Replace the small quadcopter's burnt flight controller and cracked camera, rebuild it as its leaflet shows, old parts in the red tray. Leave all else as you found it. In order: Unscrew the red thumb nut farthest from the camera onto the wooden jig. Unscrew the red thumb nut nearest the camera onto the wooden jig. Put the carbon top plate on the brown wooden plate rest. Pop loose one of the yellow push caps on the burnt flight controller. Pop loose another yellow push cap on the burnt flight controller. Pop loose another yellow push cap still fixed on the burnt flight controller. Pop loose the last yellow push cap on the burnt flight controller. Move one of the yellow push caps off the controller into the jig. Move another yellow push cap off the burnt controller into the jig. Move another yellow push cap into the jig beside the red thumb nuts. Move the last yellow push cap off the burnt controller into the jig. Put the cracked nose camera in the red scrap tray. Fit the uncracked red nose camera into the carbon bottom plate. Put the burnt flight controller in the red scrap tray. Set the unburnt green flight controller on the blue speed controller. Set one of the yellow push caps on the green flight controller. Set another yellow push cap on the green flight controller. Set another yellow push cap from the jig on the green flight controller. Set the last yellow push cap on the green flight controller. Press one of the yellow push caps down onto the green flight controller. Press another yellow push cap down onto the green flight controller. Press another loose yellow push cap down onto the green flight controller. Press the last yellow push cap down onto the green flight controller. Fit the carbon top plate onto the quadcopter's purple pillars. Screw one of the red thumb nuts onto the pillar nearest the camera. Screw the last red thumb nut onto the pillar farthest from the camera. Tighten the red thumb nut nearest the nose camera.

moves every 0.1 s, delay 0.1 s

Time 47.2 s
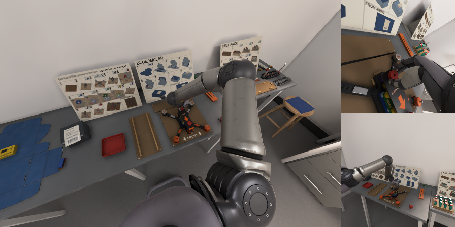C556 R518652359500600500563500578018t511522604i520552605m505552605r492535547e548554312 E478555

R497499497500418500500
R497499496500418500500
R498499496500418500500
R499499496500418500500
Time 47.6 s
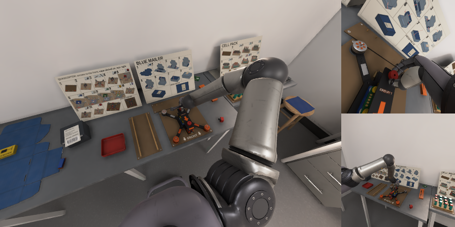C556 R517652359500600500480500598018t511522604i520552605m505552605r492535547e561551306 E478555

R499499496500418500500e501511504
R500499496499417500500
R500499496499417500500
R501499497499418500500
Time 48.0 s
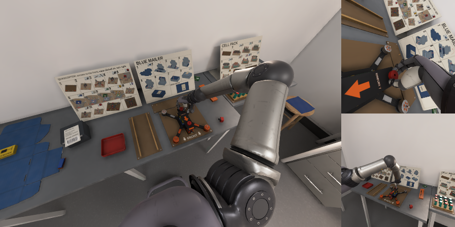C556 R517652359500600501412500547018t511522604i520552605m505552605r492535547e563553306 E478555

R501499497499418500500
R501499497499418500500
R501499497499418500500
R500499497499419500500
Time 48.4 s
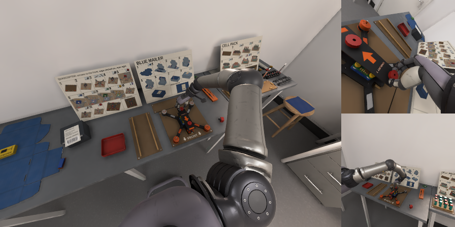C556 R518652358500600501408500461018t511522604i520552606m505552605r492535547e554564313 E478555

R500499498499419499500
R500499498499425499500
R500499499499435499500
R500499499499452500500
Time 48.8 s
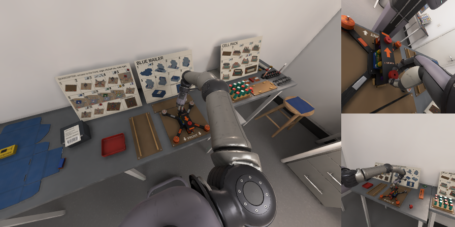C556 R518652358500600501470501405017t511522604i520553606m505552605r492535547e537576317 E478555

R499498499499471500500
hold
R499497499t502510498i499493498m500496499r499501500
R499496499
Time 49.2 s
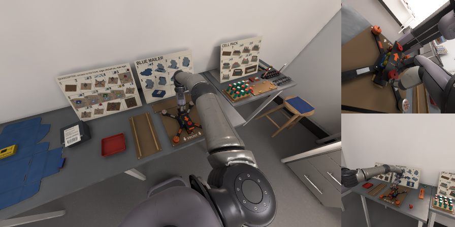C556 R518652358500600500511500401017t511522604i520552606m505552605r492535547e530579316 E478555

R499494499
hold
R500496499
hold
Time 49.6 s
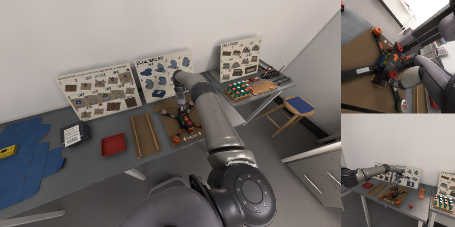C556 R518651358500600500512500401018t511521605i520553606m505552605r491536547e529578316 E478555

hold
hold
R495493494
R490488488
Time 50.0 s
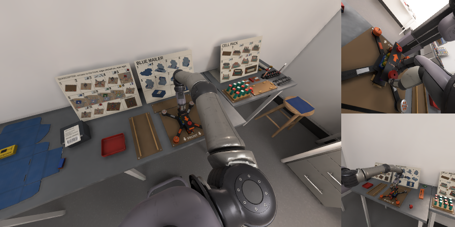C556 R518650358500600500512500401018t511521605i520552606m505552605r491536547e530577316 E478555

R479488477
R468491465
R456495452e493459494
R449500444
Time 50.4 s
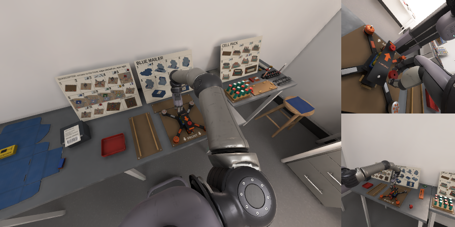C556 R511648351500600500512500401018t511521605i520552606m505552605r491536547e530569316 E478555

R452514446t501513497i498492498
R460531454500500500500t502514496m500495498
R475543470t502515496i498491497m500494498
R486547484
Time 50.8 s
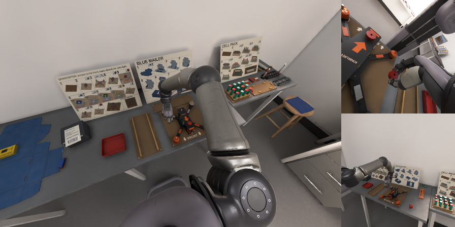C556 R498653336500600500512500401018t512522604i520553606m505552605r491536547e526561315 E478555

R494541493
R498531497t501511497i499493498m500496498
R499519498t500504499i500498499m500499499
Rt500499500i500501500m500501500
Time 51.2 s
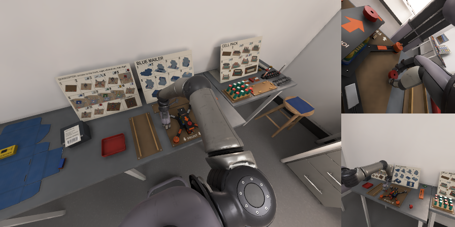C556 R495666333500600500512500401018t512521604i520553606m505552605r491536547e522570315 E478555

Rt500498500i500502500m500502500
Rt500497500i500503500m500503500
Rt500496500i500504500m500504500
Rt501494500i500509500m500509500r500499504
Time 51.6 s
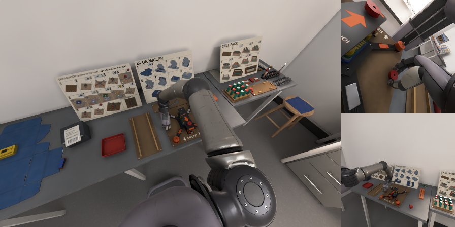C556 R495667333500600500512500401024t511519605i520556606m505555605r491536547e522572315 E478555

Rt501497500
Rt501499500i500504500r500499504
Rr501499504
Rr501499504
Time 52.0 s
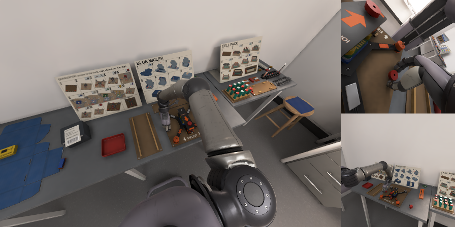C556 R495667333500600500512500401035t512515605i520563606m505563605r491535551e522572315 E478555

hold
hold
R500489499
R500478499
R500463499
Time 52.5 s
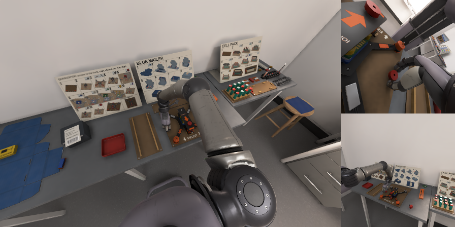C556 R495667333500600500512500401035t512515605i520563606m505563605r492534555e522572315 E478555

R500452499500502500500
R502445499500513500500
R504445498500526500500t500497500i500504500m500504500
R508459498500545500500t500496500m500505500
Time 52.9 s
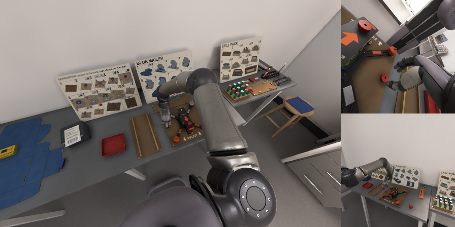C556 R496654333500600500509500400035t512515605i520563606m505563605r492534555e525562314 E478555

R510476498500559500500
R512490498499569500500e552477489
R512496498499574500500e553478485
R512498498499576501500e553478481
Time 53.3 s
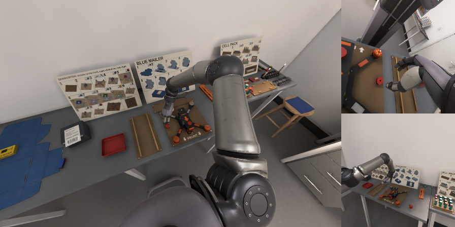C556 R498644333500600501456501410043t512512605i520567606m505568605r492534555e539551312 E478555

R512498497500577501500
R513499497500576500500
R513499497500576500500
R513499498500576500500
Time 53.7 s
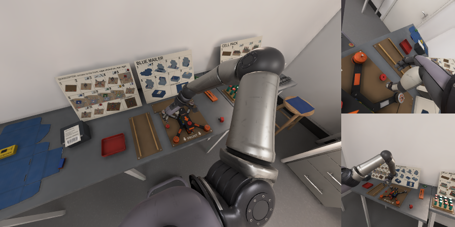C556 R502644333500600500404500470043t512511605i520567606m505568605r492534555e555544306 E478555

R513499498500576500500
R514500498500576500500e541513483
R514500498500576499500e535523491
R515500498500576499500
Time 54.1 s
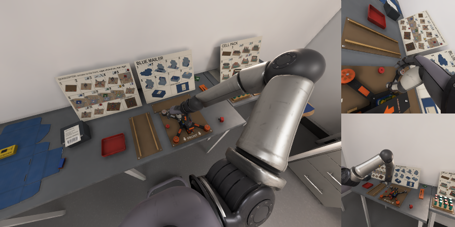C556 R505644333499600500413499550043t512511605i520567606m505568605r492534555e568543299 E478555

R515499498500576499500
R515499498501576499500
R514498498501576499500
R513498499501576498500
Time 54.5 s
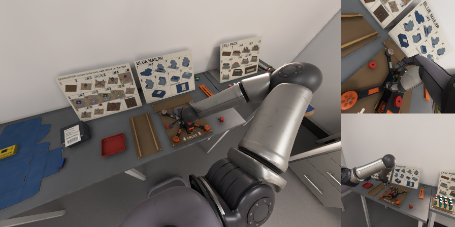C556 R510644332499600499477501597043t512511605i520567606m505568605r492534555e572550300 E478555

R513499499501576498500
R512499498501576498500e461509521
R511499498501576498500e467514518
R511499498501576499500
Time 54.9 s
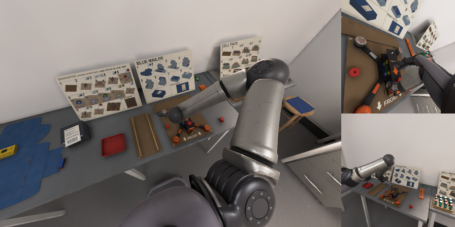C556 R515644332499600499556501583043t512511605i520567606m505568605r492534555e560552308 E478555

R511499498500575499500
R511499497500575499500
R511499497500576499500
R511499497500576499500
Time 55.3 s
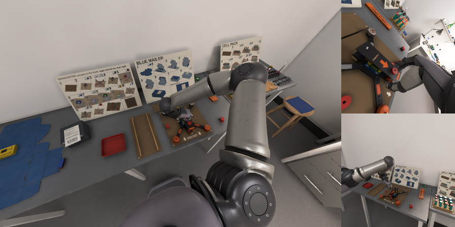C556 R519644332499600500599501517043t512511605i520567606m505568605r492534555e554557311 E478555

R511500497500576499500
R512499498500576500500
R512499498500576500500
R512499498500574500500
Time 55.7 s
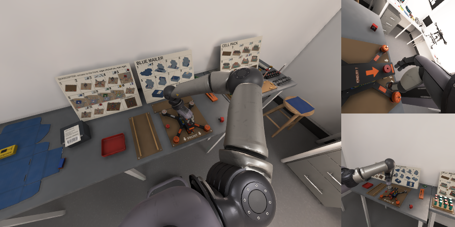C556 R523644331500600500579500439043t512511605i520567606m505568605r492534555e556561312 E478555

R511499498500571500500
R510499498499563500500
R508499499499555500500
R507501498499544500500
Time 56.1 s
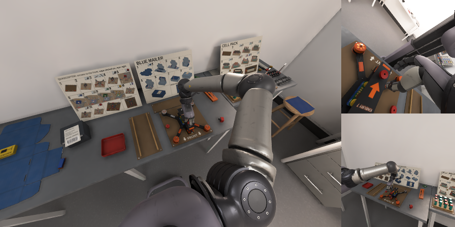C556 R526644331500600500514500401043t512511605i520567606m505568605r492534555e565564309 E478555

R505503499500534500500
R503503499500522500500
R501502499
hold
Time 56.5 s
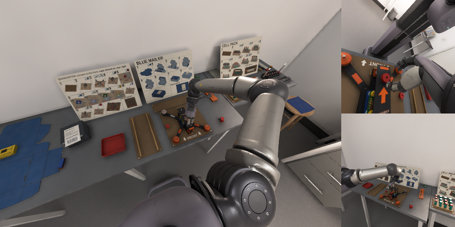C556 R528645331500600500473500404043t512511605i520567606m505568605r492534555e573566305 E478555

hold
hold
R499508499t500504500i500497500m500496500
R499516500500499499500t501506500m500498500
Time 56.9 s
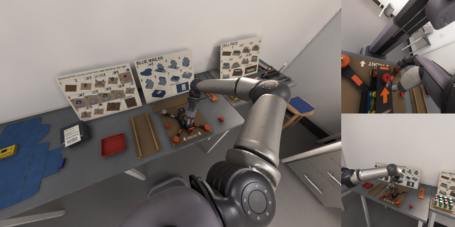C556 R528645331500600500469500405043t512511605i520567606m505568605r492534555e574566304 E478555

R499522500t500503500m500497500
R499522500t500505499i500497499m500498499
R499516500t501510498i500494499m500495499r500500498
Rt500504500i500494500m500495500r500500501
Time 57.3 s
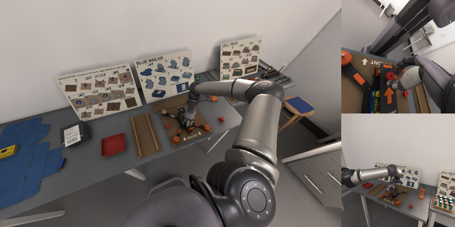C556 R528650331500600499470500405035t513516604i520563606m505564605r492534555e571568306 E478555

Rt500497501
Ri500496500m500496501
Ri500495500m500496500
Ri500495500m500495500
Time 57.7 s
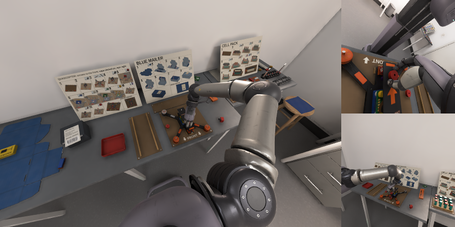C556 R528653331500600500470500405028t513518605i520557605m505559605r492534556e571569307 E478555

Ri500495500m500495500
Ri500494500m500495500
Ri500499500m500495500
Ri500500499m500495500
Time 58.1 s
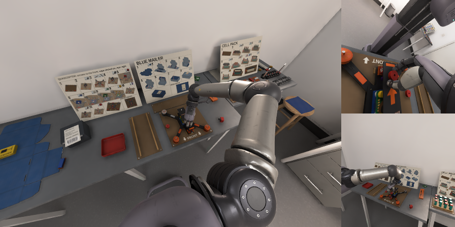C556 R528653331500600500470500405023t513516605i520552606m505552605r492534556e571569307 E478555

Rt500503500i500496499m500499500
Rt500511498i499492498m500497498r500500499
Rt501517496i498489497m500493496r500500497
Rt502519495i498488496m500491496
Rr500500498
Rt502517495r500500498
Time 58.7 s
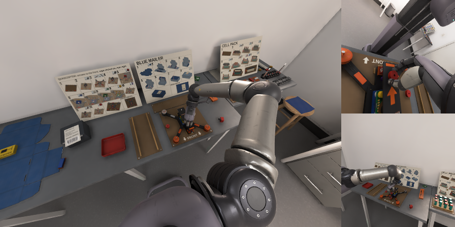C556 R528653331500600500470500405017t512521604i521551606m506551605r492534553e571569307 E478555

Rr500500498
Rr500500498
hold
Ri497488496m499492496r500500498
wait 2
R500499499500487500500t503516495r500501498
R500499499500471500500
